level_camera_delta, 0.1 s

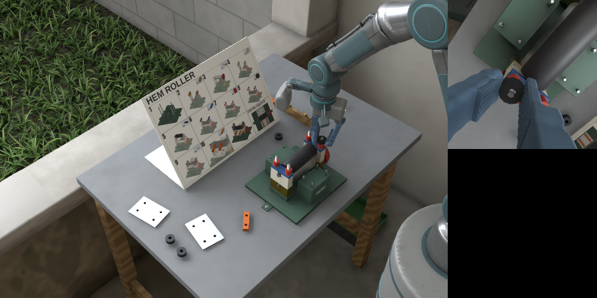R 232 1039 1048, 0 100 0, -93 -1 38, 23. Base. Camera 1189, -2 72 70, 100 3 0

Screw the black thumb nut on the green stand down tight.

R498500500500501499510 B500500500
